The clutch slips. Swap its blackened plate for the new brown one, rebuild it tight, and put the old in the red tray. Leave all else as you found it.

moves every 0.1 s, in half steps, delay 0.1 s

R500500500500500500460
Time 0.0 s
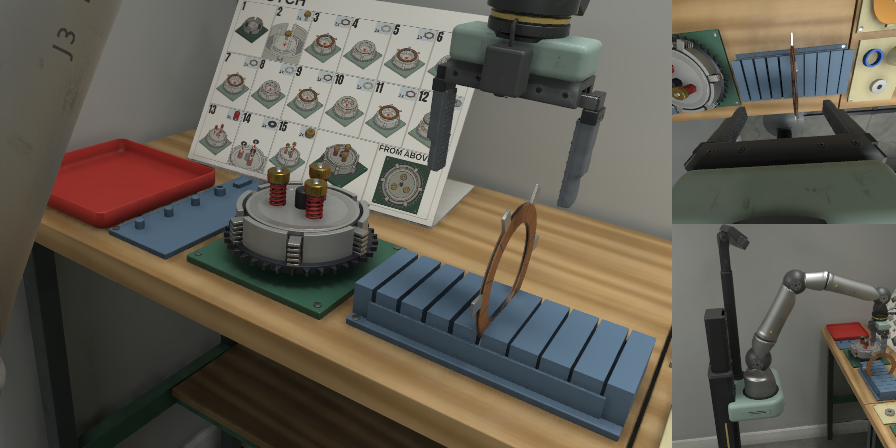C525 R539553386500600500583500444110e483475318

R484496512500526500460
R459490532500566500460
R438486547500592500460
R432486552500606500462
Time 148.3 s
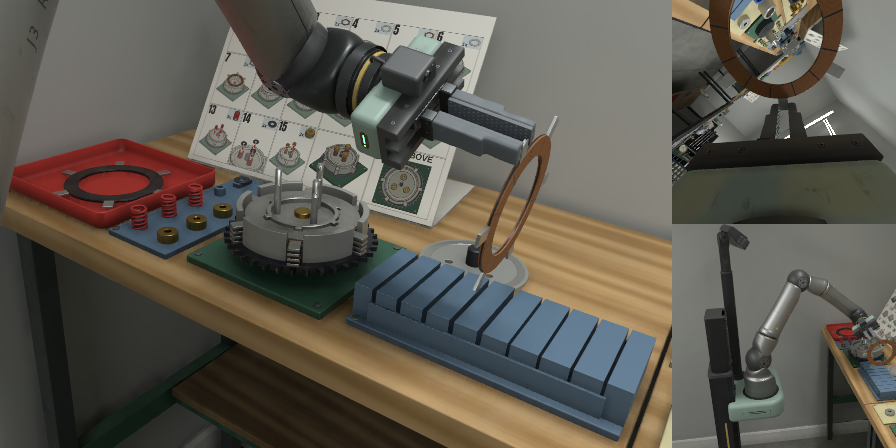C525 R540538375581518444555446563012e465480336

R464500519545508534500
R454516526543508535500
R443528534543510535500
R437536539541512537500
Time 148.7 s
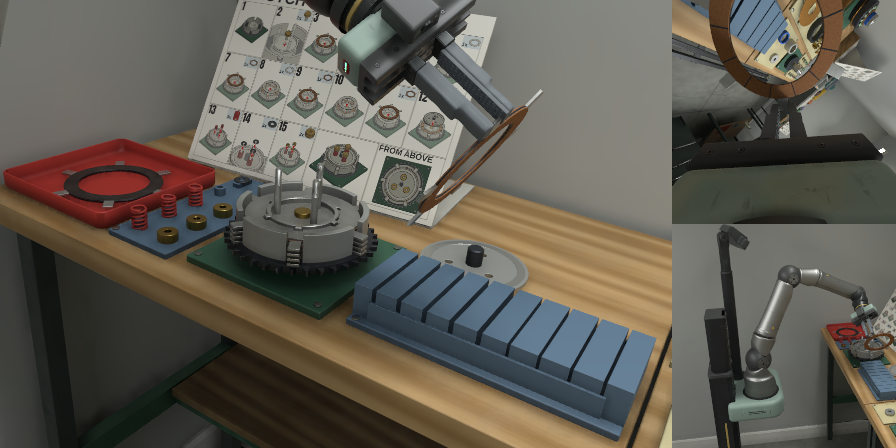C525 R533537379568556453573445541012e465474325

R432540542540514538500
R428540547541514539500
R425538550539516541500
R422540549538516542500
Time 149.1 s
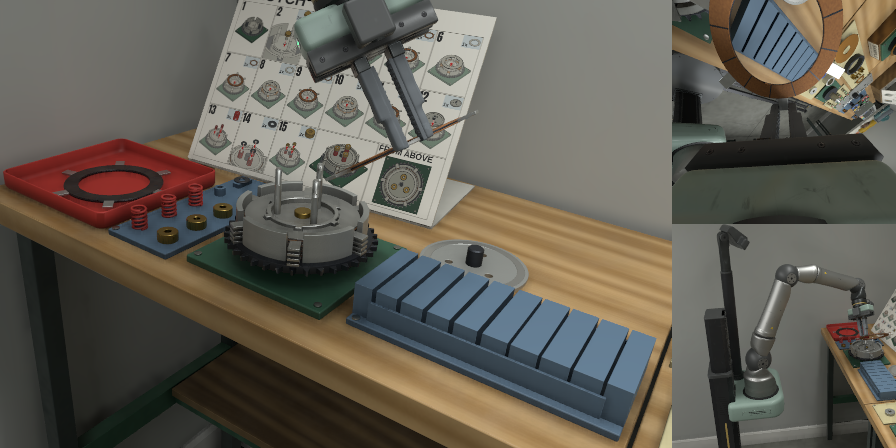C525 R518546388543585470590460517012e466473322

R422546552536518543500
R422552552532518541500
R437566543525514534500
R456576527516510523500
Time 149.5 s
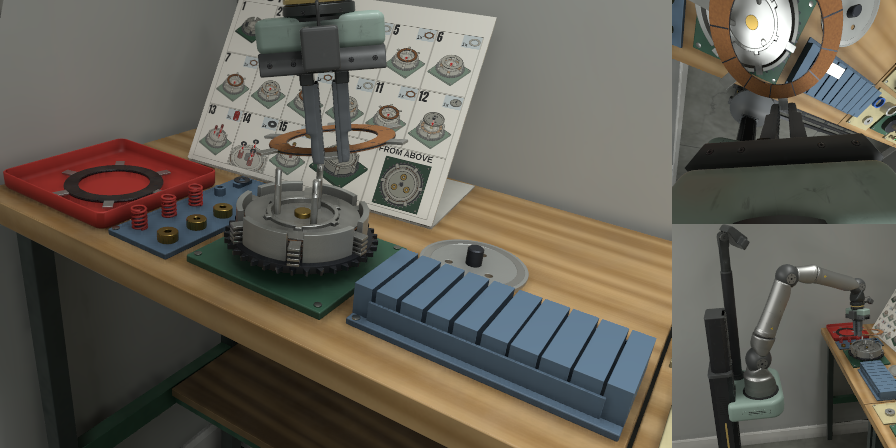C525 R500556400511599492599488497012e467472322

R478570514508504511500
R494560505
R500550500503500500500
R500544497
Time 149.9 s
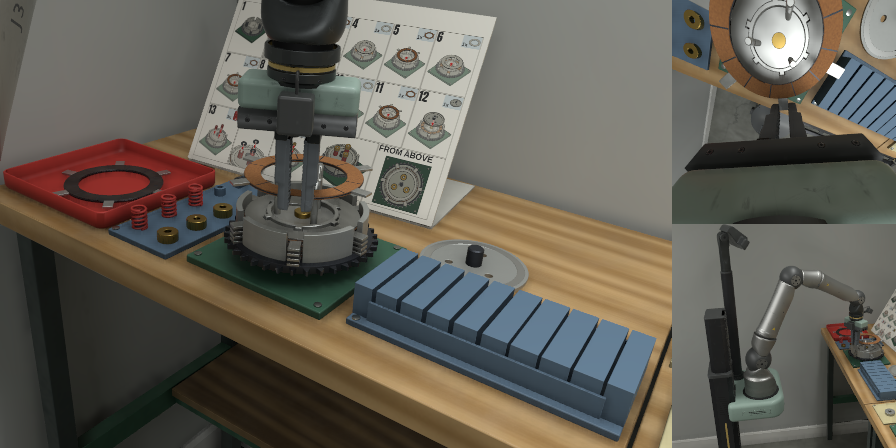C525 R494570404500600499600500493012e470475326

R500526497
R500508500
R500500500500500500500
hold
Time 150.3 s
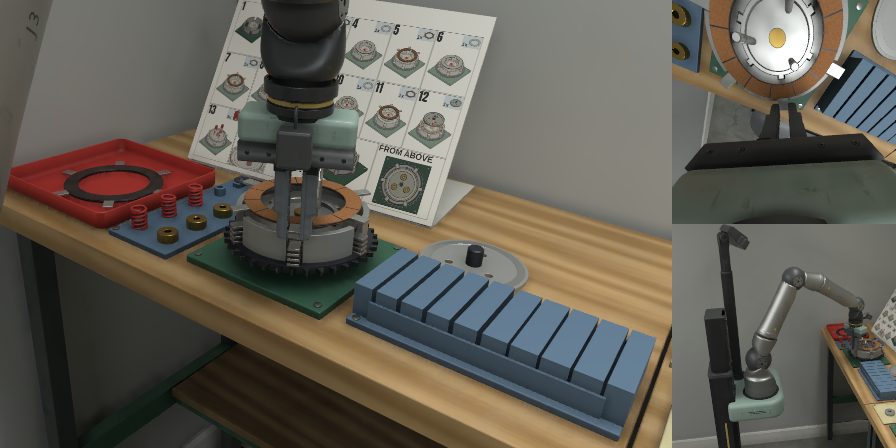C525 R494577404500600500600500492012e470476327

hold
R500502500
R500504500
R500508500
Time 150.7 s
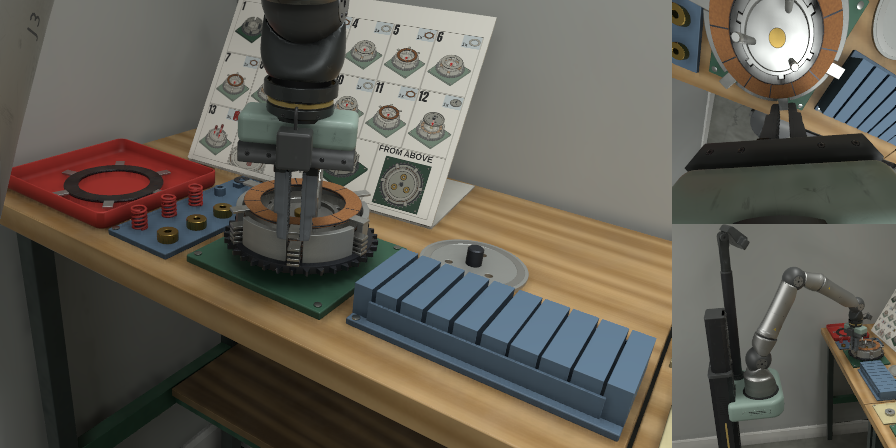C525 R494577404500600500600500492012e470476327

R500512500
R500514500
R501514502
hold
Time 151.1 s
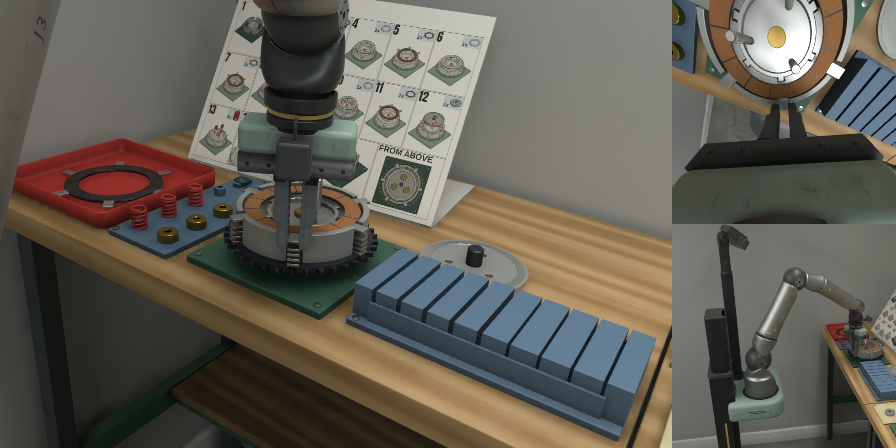C525 R494580404500600500600500492012e471476329

R500502500
hold
hold
R500500500500500500514
hold
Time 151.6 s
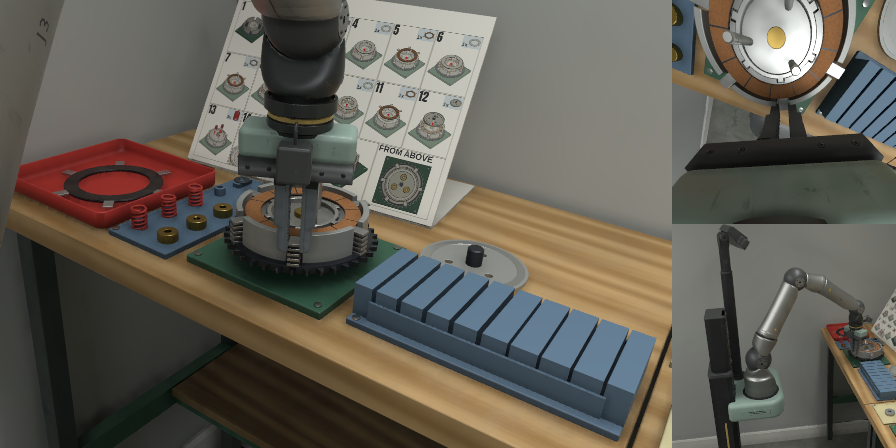C525 R494581404500600500600500492015e471477329

hold
hold
R500492500
R500478500
R512464506500506500500
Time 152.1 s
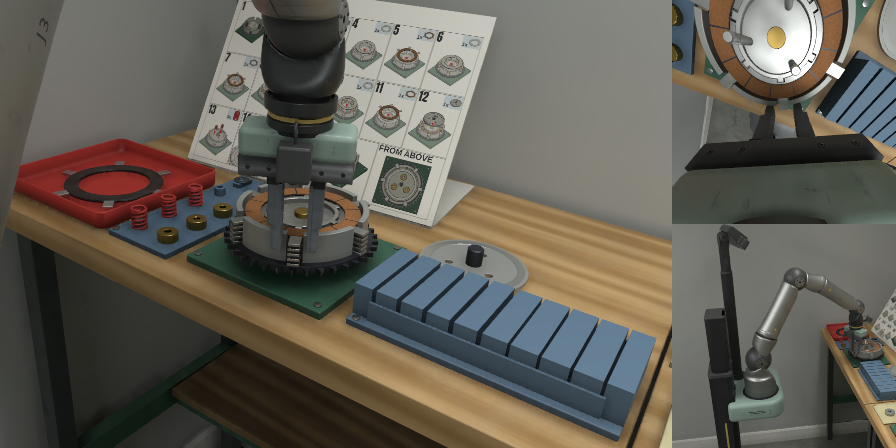C525 R494580404500600500600500492026e471476329

R537454517500514500500
R564462527500518500500
R582480534500520500500
R589492537500520500500
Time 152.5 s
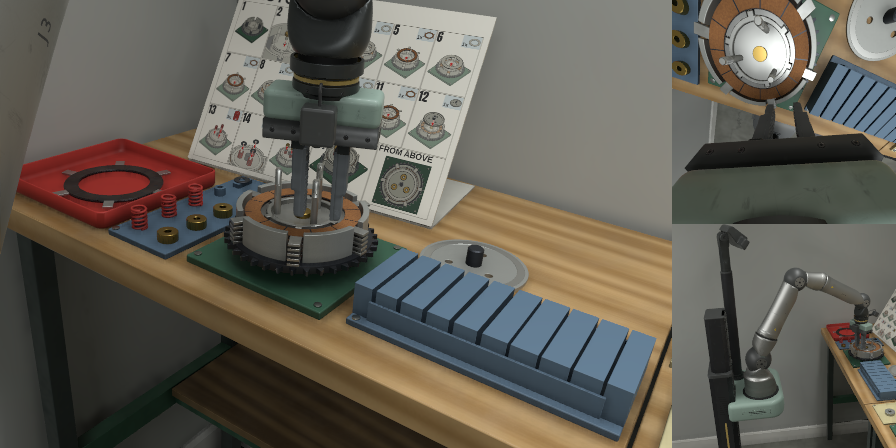C525 R502571407500600500599500484026e473477329

R590498539500518500500
R590500539500518500500
R591502540500518500500
R590504539502518499500
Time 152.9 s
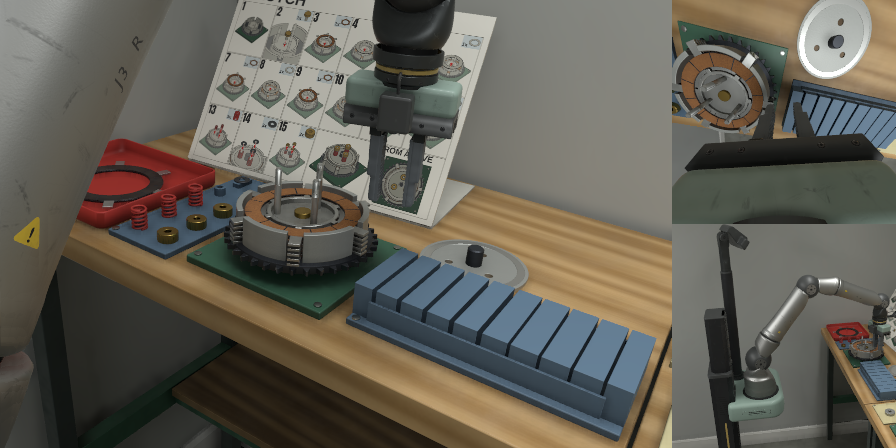C525 R522570416500600500595500469026e482486339

R589510537502520499500
R582526534500520500500
R568550529500522500500
R548564522502522499500
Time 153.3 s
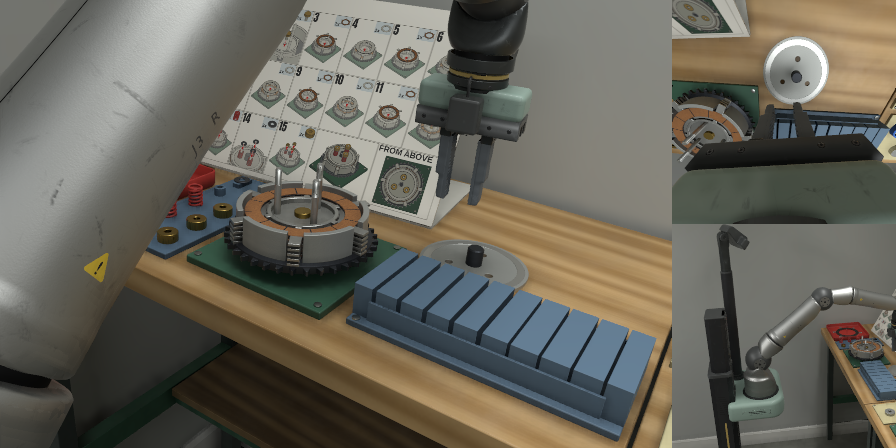C525 R542573424500600500589500455026e493500349

R525566511502518499500
R511548505500510500500
R503522500
R500504500
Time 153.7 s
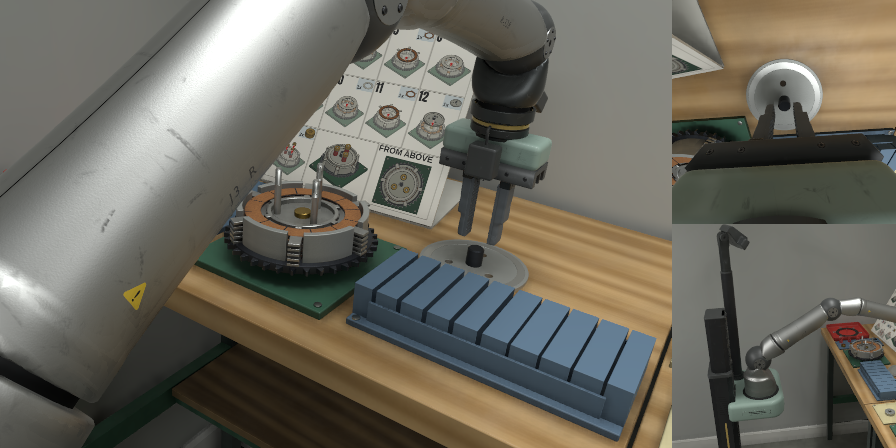C525 R549586427499600500583500444026e498510354

hold
hold
R500512500
R500524500
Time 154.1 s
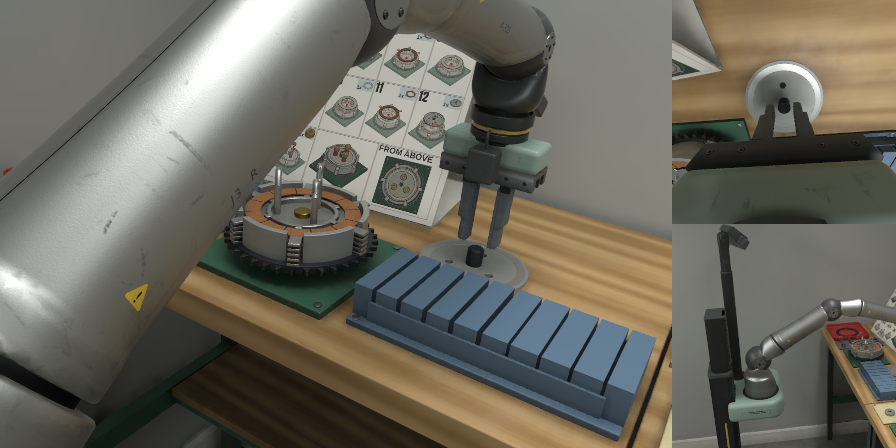C525 R549587427500600500583500444026e498510354

R500528500500502500500
R499524498
R500516500
hold
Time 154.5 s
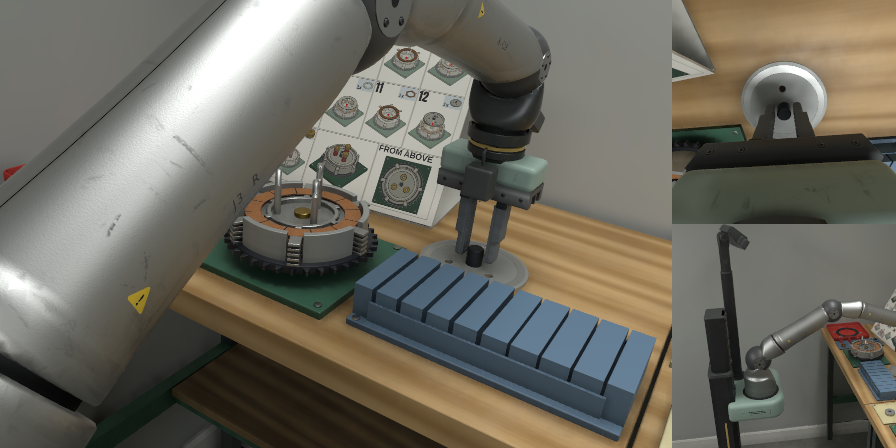C525 R549592427500600500582500443026e499512355

hold
hold
R500498500500500500474
hold
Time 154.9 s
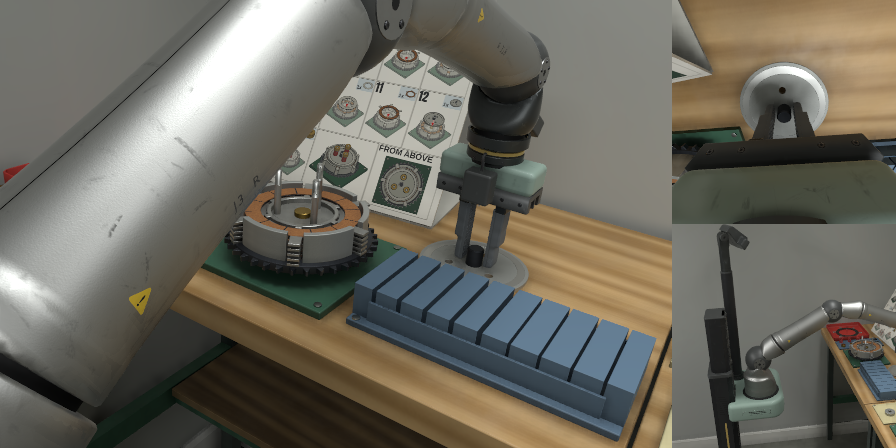C525 R549593427500600500582500443026e499512355

R500500500
hold
R500494500
R500484500
R500460500
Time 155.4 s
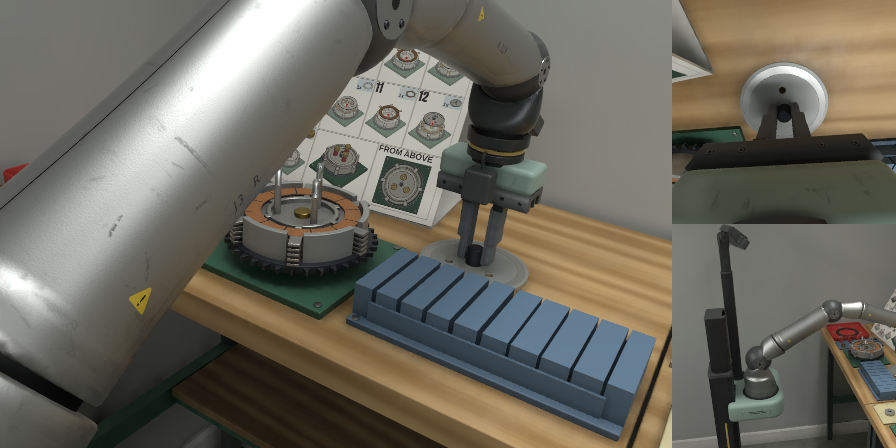C525 R549592427500600500582500443019e499512355

R500430500
R492408499
R479404498
R458414501
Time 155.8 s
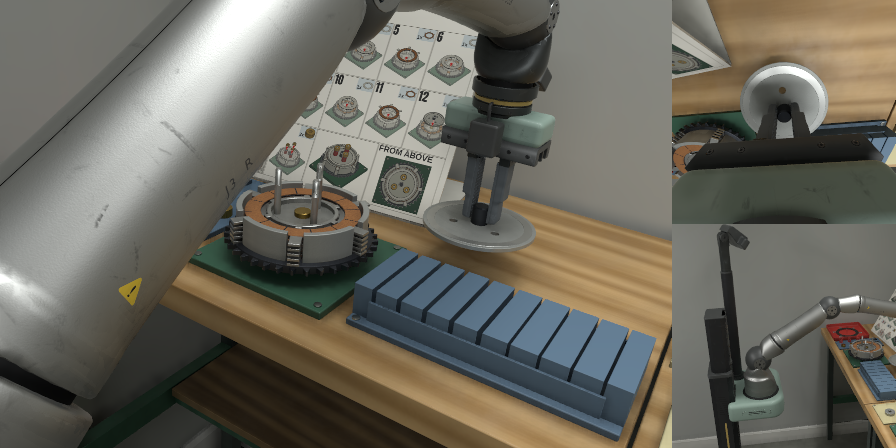C525 R548576427500600500582500443019e497508353

R436432500
R416454500
R407472498
R402482497500498500500
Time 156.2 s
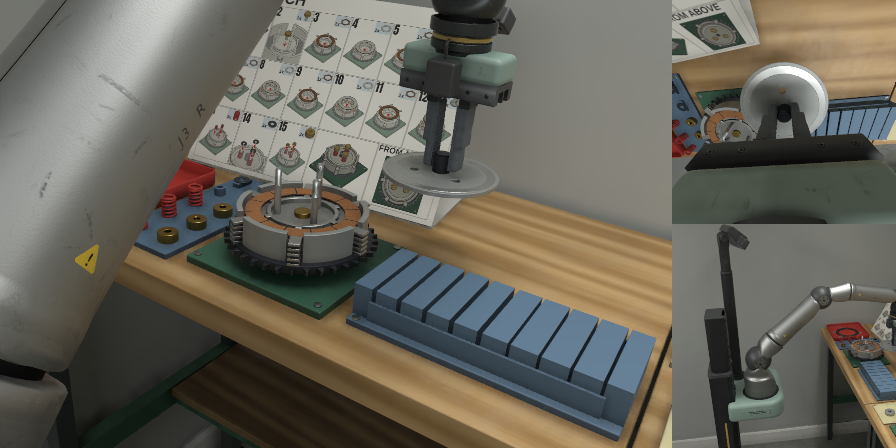C525 R532563427500600500582500443019e489498349

R402486497
R400488498
R400492498
R409500497
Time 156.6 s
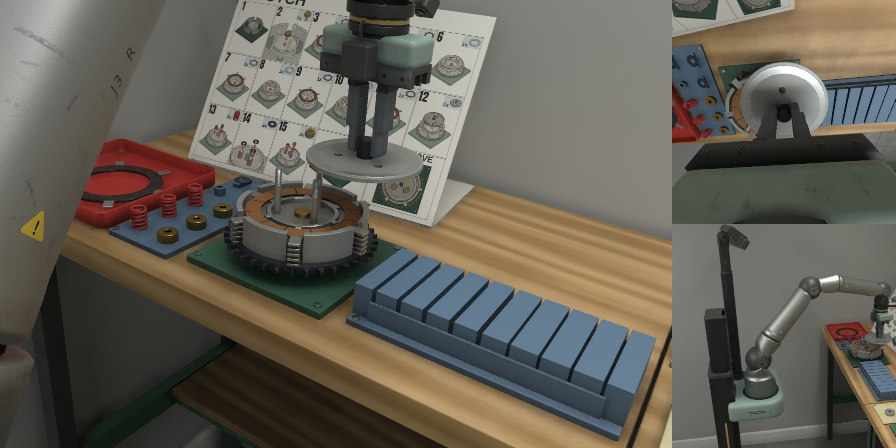C525 R510561426500600500583500444019e477488344

R430516499
R456520500
R480508500
hold
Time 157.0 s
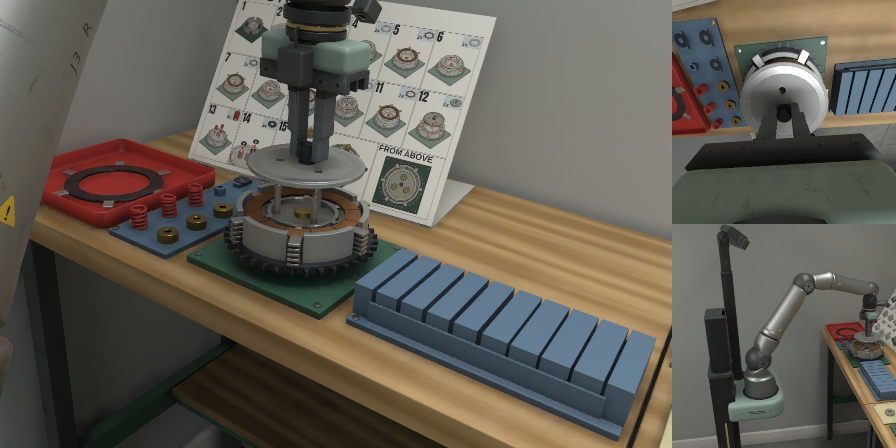C525 R496564426500600500583500444019e470485342

hold
hold
R502502499
R503506500
R501512502
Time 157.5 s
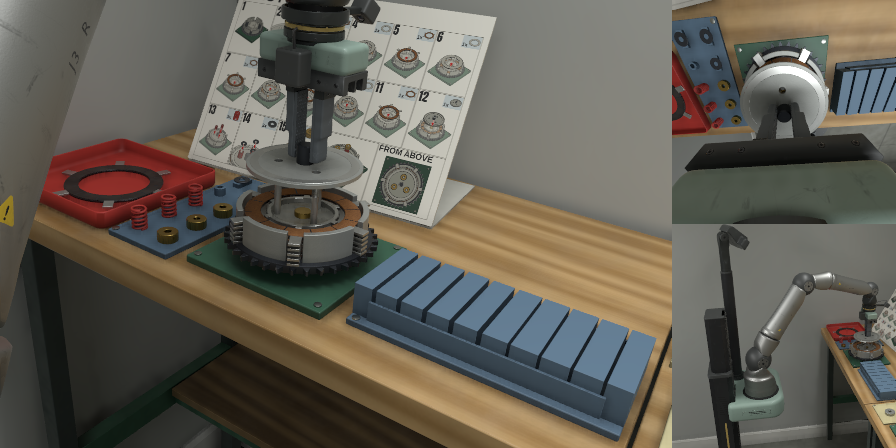C525 R496564426500600500583500444019e470484342

R500520500
R499526498
R500530500
R500534500
